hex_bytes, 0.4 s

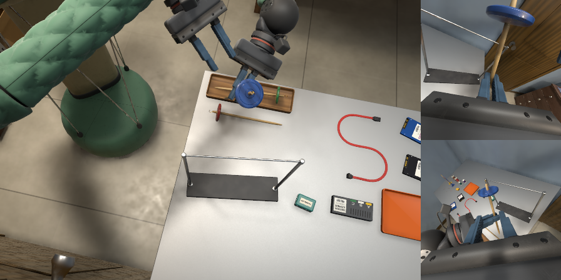R 28 544 385, 55 64 -54, -78 15 -61, 36. L 67 655 357, -46 42 -78, -88 -34 34, 7. Camera 1758, 1 94 35, 100 -1 0

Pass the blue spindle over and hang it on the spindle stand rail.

8007FF800800800800ABC9278ED7706528A2A1BFFF
